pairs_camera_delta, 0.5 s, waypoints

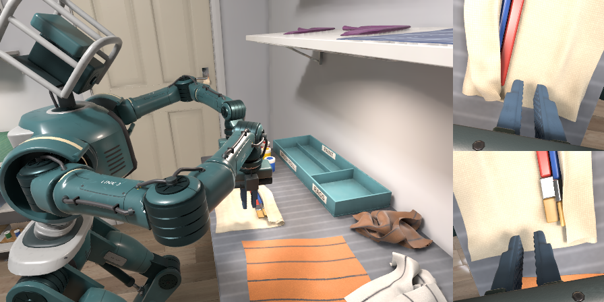R 61 140 781, 5 85 52, 99 -12 9, 14. L 40 76 948, 9 96 25, -99 12 -10, 14. Base. Camera 498, -7 -92 -39

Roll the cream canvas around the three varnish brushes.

R: position x=+66 y=+4 z=+30 rotation rx=-6.4 ry=+1.0 rz=-1.0 grip=-14 | L: position x=+67 y=+20 z=-17 rotation rx=+6.6 ry=-0.8 rz=+0.6 grip=-13 | base forward=+0 left=+0 turn_left=+0.0
